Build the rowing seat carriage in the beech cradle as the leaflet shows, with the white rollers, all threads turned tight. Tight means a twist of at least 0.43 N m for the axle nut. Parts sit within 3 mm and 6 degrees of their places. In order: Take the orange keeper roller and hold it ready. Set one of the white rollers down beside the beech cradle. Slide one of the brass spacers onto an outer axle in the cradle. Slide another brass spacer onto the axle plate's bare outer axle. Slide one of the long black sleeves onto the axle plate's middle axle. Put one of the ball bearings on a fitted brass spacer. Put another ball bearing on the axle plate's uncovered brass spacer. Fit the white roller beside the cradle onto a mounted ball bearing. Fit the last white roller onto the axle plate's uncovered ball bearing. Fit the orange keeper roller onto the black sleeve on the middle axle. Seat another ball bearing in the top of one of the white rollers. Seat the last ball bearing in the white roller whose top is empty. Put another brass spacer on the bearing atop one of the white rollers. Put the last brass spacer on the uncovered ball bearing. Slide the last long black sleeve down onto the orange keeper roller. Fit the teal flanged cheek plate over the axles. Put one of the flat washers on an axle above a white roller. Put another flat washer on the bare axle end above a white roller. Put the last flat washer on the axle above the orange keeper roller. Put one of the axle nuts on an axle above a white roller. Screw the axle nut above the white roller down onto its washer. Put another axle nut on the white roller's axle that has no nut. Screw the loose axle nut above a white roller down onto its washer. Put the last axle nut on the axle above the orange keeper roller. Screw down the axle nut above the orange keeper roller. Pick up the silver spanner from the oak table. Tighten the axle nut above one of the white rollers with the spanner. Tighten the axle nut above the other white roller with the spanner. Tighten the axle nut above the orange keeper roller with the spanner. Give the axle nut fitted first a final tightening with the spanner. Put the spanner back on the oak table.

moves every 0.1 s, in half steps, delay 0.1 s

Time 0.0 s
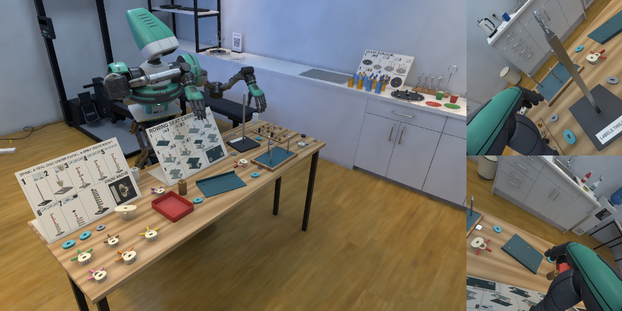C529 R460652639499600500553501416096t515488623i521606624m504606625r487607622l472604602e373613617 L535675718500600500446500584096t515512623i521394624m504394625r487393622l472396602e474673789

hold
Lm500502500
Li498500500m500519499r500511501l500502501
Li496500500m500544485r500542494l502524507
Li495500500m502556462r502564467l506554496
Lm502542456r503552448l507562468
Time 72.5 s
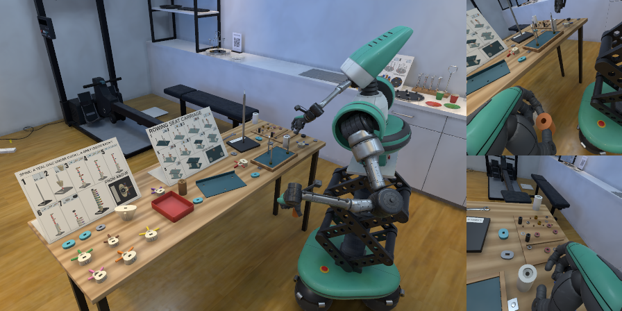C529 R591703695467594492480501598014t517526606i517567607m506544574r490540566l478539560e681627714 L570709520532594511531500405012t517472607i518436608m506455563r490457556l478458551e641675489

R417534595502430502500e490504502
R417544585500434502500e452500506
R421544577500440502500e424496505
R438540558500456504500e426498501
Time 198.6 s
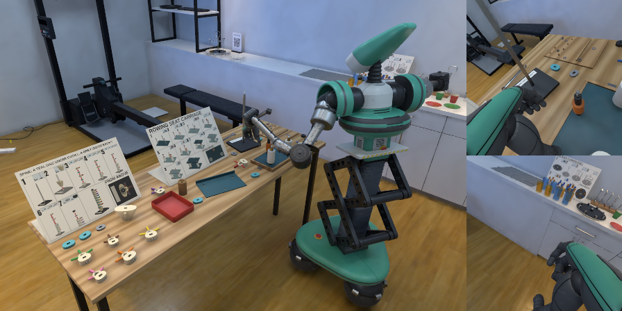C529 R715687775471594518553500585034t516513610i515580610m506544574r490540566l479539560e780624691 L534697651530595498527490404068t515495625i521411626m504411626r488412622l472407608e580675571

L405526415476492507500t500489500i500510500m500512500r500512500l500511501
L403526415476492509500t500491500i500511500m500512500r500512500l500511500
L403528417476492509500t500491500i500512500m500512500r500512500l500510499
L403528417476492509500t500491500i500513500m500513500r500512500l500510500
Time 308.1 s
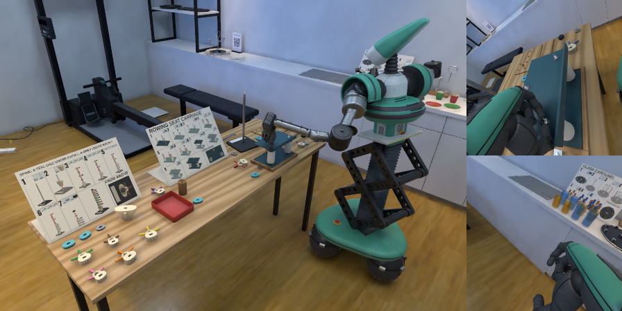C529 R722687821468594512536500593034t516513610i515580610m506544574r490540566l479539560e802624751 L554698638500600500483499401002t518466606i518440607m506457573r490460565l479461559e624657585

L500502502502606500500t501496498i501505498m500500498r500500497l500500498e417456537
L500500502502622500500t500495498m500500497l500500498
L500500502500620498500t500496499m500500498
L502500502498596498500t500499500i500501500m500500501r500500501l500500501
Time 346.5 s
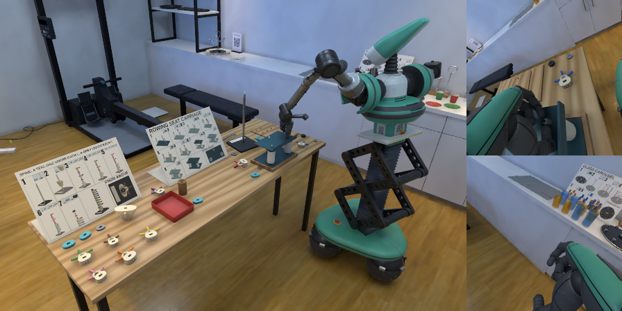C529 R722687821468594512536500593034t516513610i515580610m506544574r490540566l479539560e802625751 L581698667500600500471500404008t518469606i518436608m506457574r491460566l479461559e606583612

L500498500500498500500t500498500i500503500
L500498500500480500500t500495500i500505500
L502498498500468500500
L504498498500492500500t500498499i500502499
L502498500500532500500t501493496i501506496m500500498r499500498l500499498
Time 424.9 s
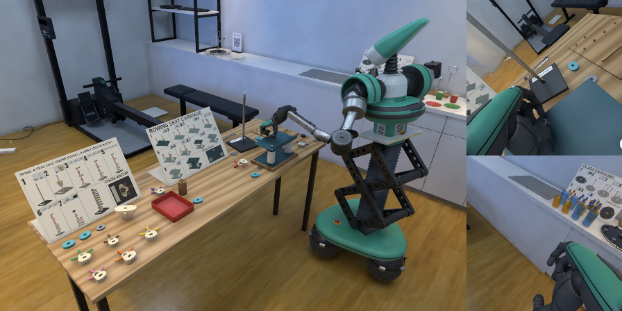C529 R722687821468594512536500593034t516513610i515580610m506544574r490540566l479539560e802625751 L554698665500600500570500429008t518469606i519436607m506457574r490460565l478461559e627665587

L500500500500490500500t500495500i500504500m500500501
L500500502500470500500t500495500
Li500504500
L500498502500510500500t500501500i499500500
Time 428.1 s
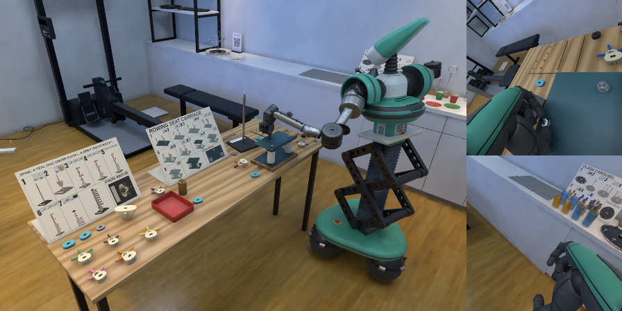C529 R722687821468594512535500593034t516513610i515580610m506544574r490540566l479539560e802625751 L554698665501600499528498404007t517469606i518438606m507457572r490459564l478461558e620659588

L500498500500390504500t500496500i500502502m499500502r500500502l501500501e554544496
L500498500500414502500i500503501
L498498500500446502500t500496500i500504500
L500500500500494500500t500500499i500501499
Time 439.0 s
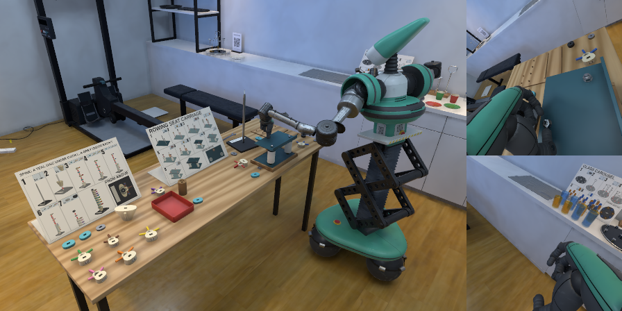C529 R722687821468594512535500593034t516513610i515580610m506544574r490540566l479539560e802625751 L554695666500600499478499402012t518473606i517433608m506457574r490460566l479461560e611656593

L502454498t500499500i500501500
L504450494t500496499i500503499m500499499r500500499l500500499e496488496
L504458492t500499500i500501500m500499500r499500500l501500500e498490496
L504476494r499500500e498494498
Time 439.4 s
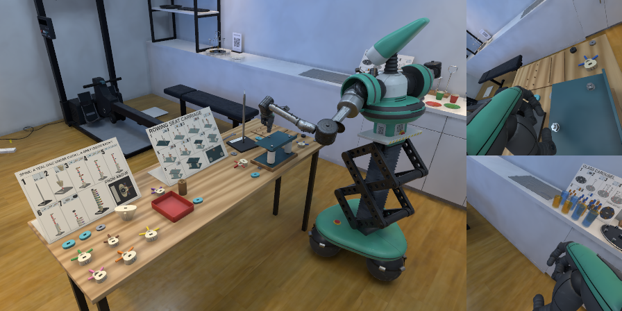C529 R722687821468594512535500593034t516513610i515580610m506544574r490540566l479539560e802625751 L554686665500600499478499402010t518470606i518435607m507456573r490460566l479461559e610654593

L500492498r500500501l500500501
hold
hold
B500500497
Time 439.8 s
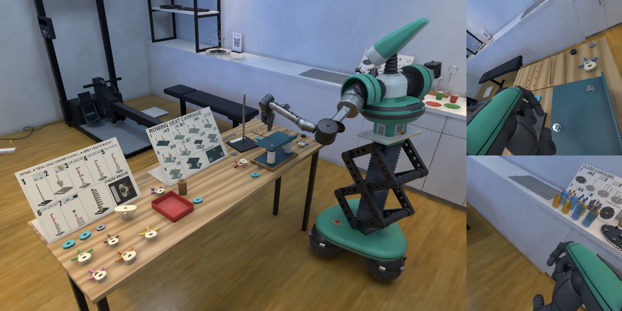C529 R722687821468594512536500593034t516513610i515580610m506544574r490540566l479539560e802625751 L554685665500600499478499402011t518472606i517434608m507456574r490460566l478461560e610654592

B500500487
B501500473
B502500458
B502500445
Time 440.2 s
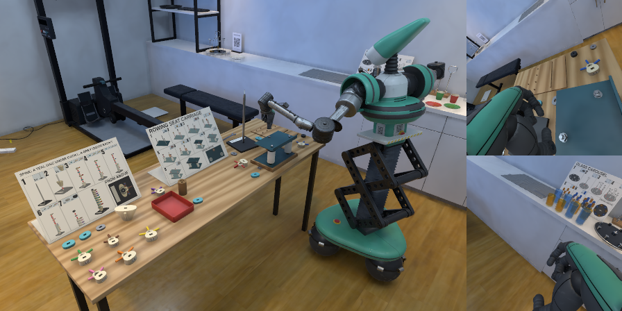C529 R733687820469594514542500591034t516513610i515580610m506544574r490540566l479539560e808625745 L555685676500600500471500404011t518472606i517434608m507456574r490460567l478461560e605654600

B503500435
B503500428
B503499424
B503499423
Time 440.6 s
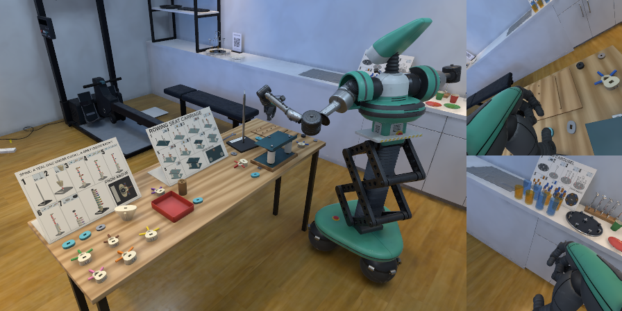C529 R760687815472594519557500582034t516513610i515580610m506544574r490540566l479539560e819625731 L560685703500600499455499411011t518472606i517434608m507456574r490460567l478461560e598654616

B503500427
B502500434
B502500444
B502500457
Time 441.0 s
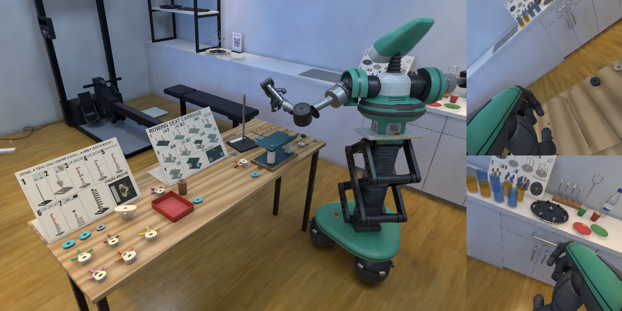C529 R790687803476594524572500569034t516513610i515580610m506544574r490540566l479539560e831625708 L572685733500600499438499421011t518472606i517434608m507456574r490460567l478461560e591654642

B501500472
B501499487
hold
hold
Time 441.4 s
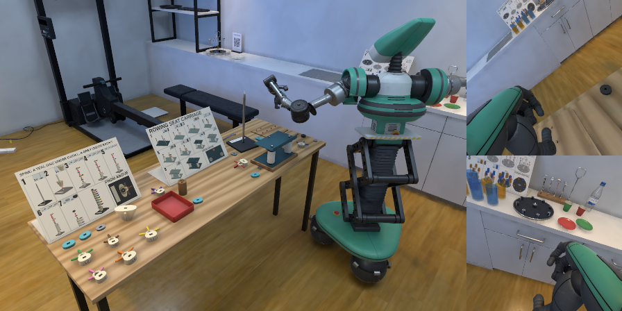C529 R800687797478594526577500564034t516513610i515580610m506544574r490540566l479539560e835625697 L577685743500600499433499426011t518472606i517434608m507456574r490460567l478461560e590654653

hold
hold
L476510495500486502500
L450522490502470506500
L421536483502452510500
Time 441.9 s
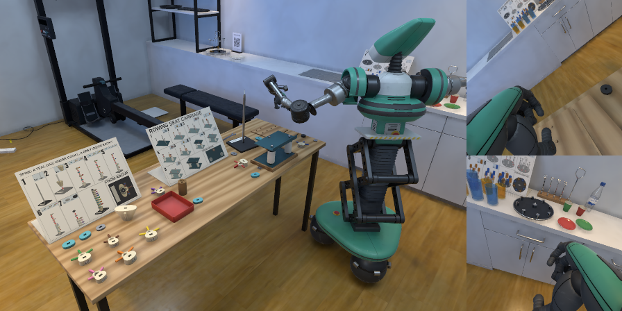C529 R800687798478594526577500564034t516513610i515580610m506544574r490540566l479539560e835625697 L574686742499600499438499422011t518472606i517434608m507456574r490460567l478461560e591655651

L403544479504440512500
L391548476504432514500e519516473
L387550476504430514500e515510477
L385550478505430516500
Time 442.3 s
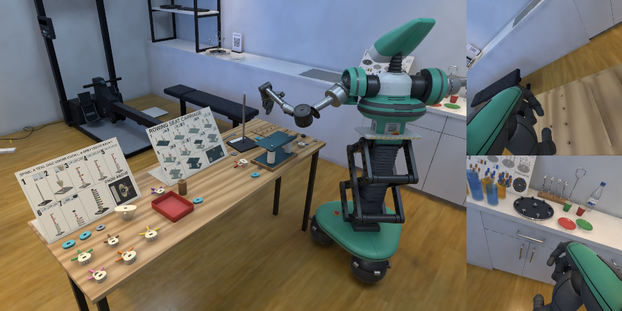C529 R800687797478594526577500564034t516513610i515580610m506544574r490540566l479539560e835625697 L554695738491600500476498403011t518472606i517434608m507456574r490460567l478461560e595659647

L385552478503430516500
L385550480499430516500
L385550480497432514500
L385550482495432516500
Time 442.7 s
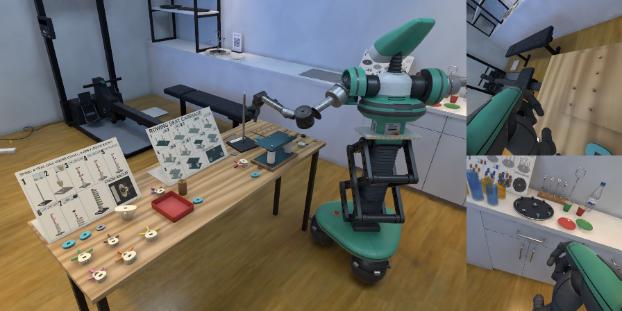C529 R800687797478594526577500564034t516513610i515580610m506544574r490540566l479539560e835625697 L530706734484598494525498403011t518472606i517434608m507456574r490460567l478461560e594659649

L385552482493430516500
L389550484493432514500
L397546486495438514500
L424544489496454512500e481486571
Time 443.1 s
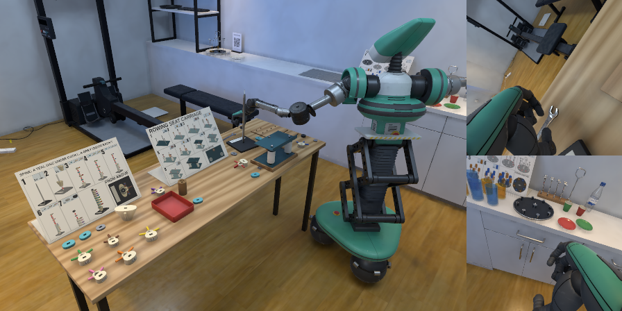C529 R800687797478594526577500564034t516513610i515580610m506544574r490540566l479539560e835625697 L507717729482596480567497426011t518472606i517434608m507456574r490460567l478461560e589657663

L452540494496472510500
L478524497498488506500
hold
L500500500
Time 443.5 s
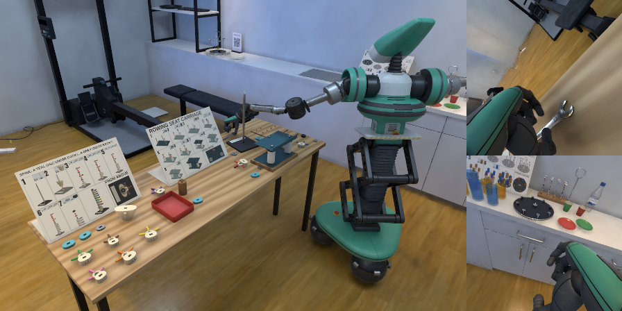C529 R800687798478594526577500564034t516513610i515580610m506544574r490540566l479539560e835625697 L498723728482595475579500439011t518472606i517434608m507456574r490460567l478461560e588657670

L500500500
L500502500
L502510504500498500500
L504518508
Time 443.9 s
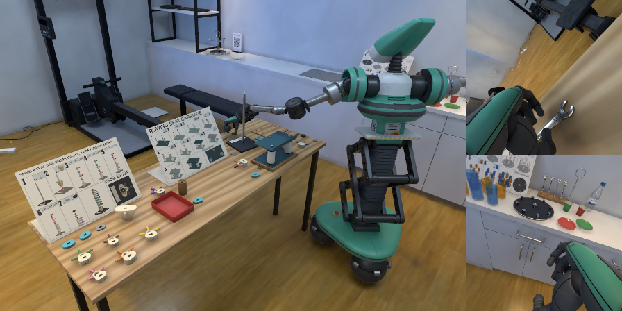C529 R800687797478594526577500564034t516513610i515580610m506544574r490540566l479539560e835625697 L498724728481595476579500439011t518472606i517434608m507456574r490460567l478461560e588657670

L502520508500498500500
L500518504
hold
L500504498
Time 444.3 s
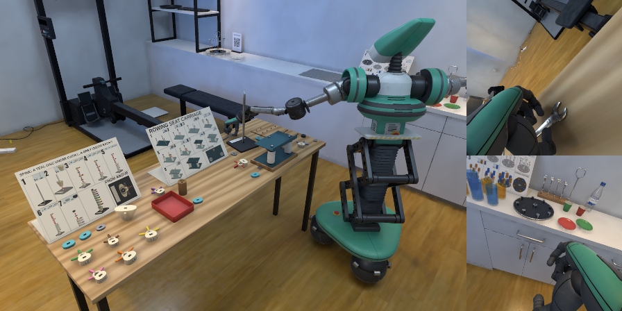C529 R800687798478594526577500564034t516513610i515580610m506544574r490540566l479539560e835625697 L498728729482595475580500440011t518472606i517434608m507456574r490460567l478461560e588658673

hold
L502500500t500495500i501505500
hold
hold
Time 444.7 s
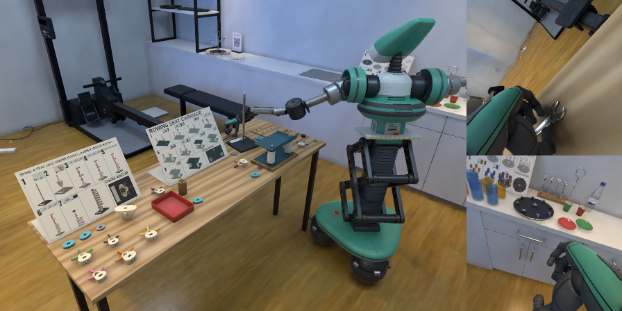C529 R800687797478594526577500564034t516513610i515580610m506544574r490540566l479539560e835625697 L499728729481595475580500440006t518468606i518438608m507456574r490460567l478461560e588659673

Lt500498500i500505500
Li500505500
Lt500498500i500505500
Lt500501499i500501499r500500499
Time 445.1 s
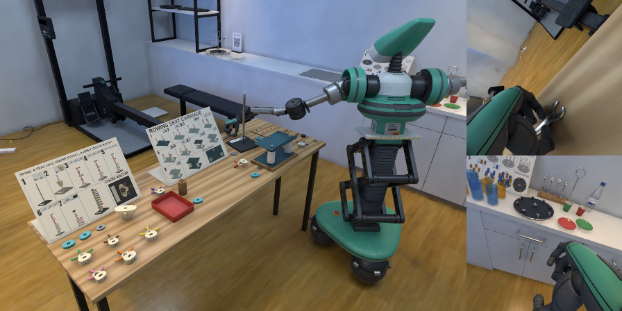C529 R800687797478594526577500564034t516513610i515580610m506544574r490540566l479539560e835625697 L499728729481595475580500440003t518467607i518442608m507456574r490460567l478461560e588659673

Lt500498498i500502498m500500498r500500497l501500498
Lm500500497
Lt500497499i500503499m500500497r500500497l501500497
Lm500500497r500500497
Lm500500497r500500497l500500498
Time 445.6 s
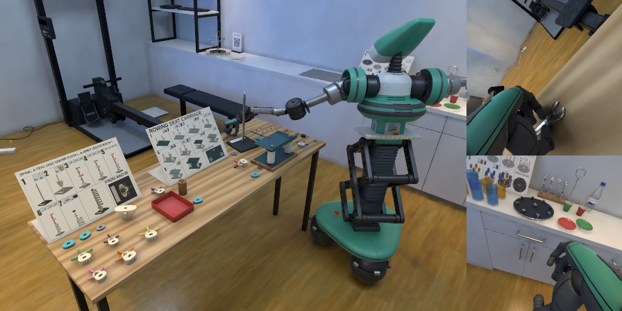C529 R800687797478594526577500564034t516513610i515580610m506544574r490540566l479539560e835625697 L499728729481595475580500440003t518467606i518441608m507456571r490460564l479461558e588659673

Lm500500497r500500497l500500498
Lm500500497r500499498l500500498
hold
L502500502502500500500r500499499l500499498
L506500508504498498500
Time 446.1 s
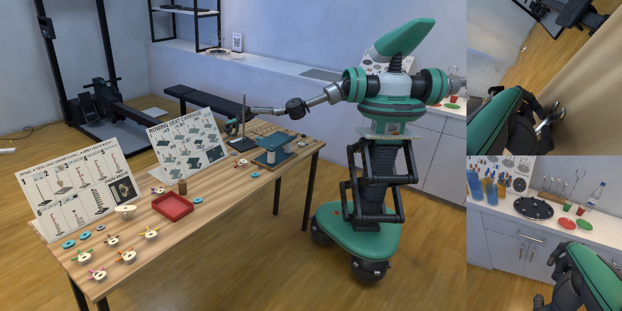C529 R800687797478594526577500564034t516513610i515580610m506544574r490540566l479539560e835625697 L499728729481595475580500440003t517467607i518442608m507456567r490459560l479461555e588659673

L512502514508498496500
L519502521512498492500
L523502527514496490500
L525502533516496489500
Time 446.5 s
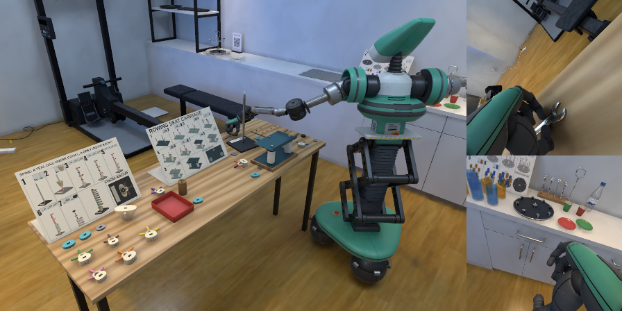C529 R800687797478594526577500564034t516513610i515580610m506544574r490540566l479539560e835625697 L502728733485597481581501441003t517467607i518442608m507456567r490459559l478460553e589660672

L527502535516496487500
L529502535518496487500
L529502533518496487500
L525502529514496490500
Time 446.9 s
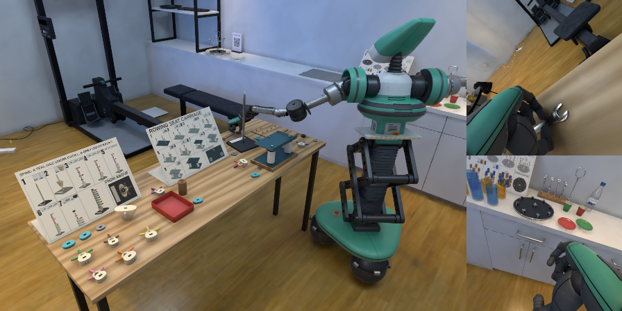C529 R800687797478594526577500564034t516513610i515580610m506544574r490540566l479539560e835625697 L508728740494600492583501444003t517467607i518442608m507456567r490459559l478460553e590662672

L521502523512496492500
L515502515508498494500
L508502510l500500501
L502502506502500498500t501501500i500498500m500500502r500500502l500500502
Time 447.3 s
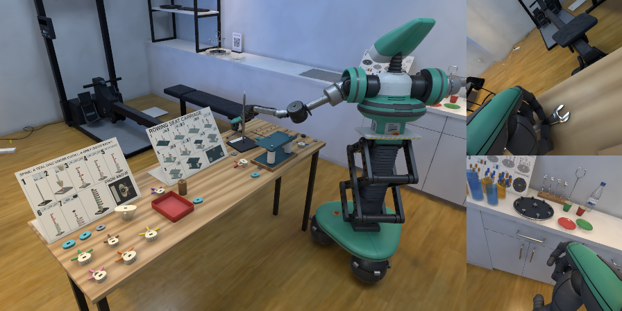C529 R800687797478594526577500564034t516513610i515580610m506544574r490540566l479539560e835625697 L511728744499600499584500445002t517467607i519443607m507456567r490459559l478460553e591663672

Lt501504500i499493501m500499504r500501505l500500503
L500502500t501505501i499491501m500500505r500500504l500500503
Lt500504500m499499504r500499503l500500503
Lm499501504r500500502
